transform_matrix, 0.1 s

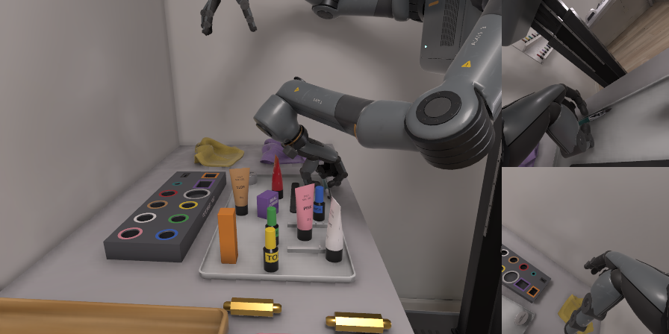R 602 -69 1176, 0 0 -100, 100 0 0, 96, tips 17 -13 122, 29 106 123, 6 107 125, -18 107 121. L 371 47 798, -4 -21 -98, 94 33 -11, 6, tips 18 -31 107, 25 -62 109, 6 -44 75, -13 -40 67. Camera 428 842 1108, 14 -94 -31, -99 -13 -4
right matrix: 0.000 1.000 0.000 0.602 1.000 0.000 0.000 -0.069 0.000 0.000 -1.000 1.176; gripper: 0.096; thumb: 0.017 -0.013 0.122; index: 0.029 0.106 0.123; middle: 0.006 0.107 0.125; ring: -0.018 0.107 0.121
left matrix: -0.346 0.937 -0.040 0.371 0.919 0.330 -0.215 0.047 -0.188 -0.111 -0.976 0.798; gripper: 0.006; thumb: 0.018 -0.031 0.107; index: 0.025 -0.062 0.109; middle: 0.006 -0.044 0.075; ring: -0.013 -0.040 0.067

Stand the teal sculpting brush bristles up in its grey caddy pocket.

right matrix: 0.000 1.000 0.000 0.603 1.000 0.000 0.000 -0.069 0.000 0.000 -1.000 1.176
left matrix: -0.346 0.937 -0.040 0.372 0.919 0.330 -0.215 0.041 -0.188 -0.111 -0.976 0.793; index: 0.026 -0.062 0.109
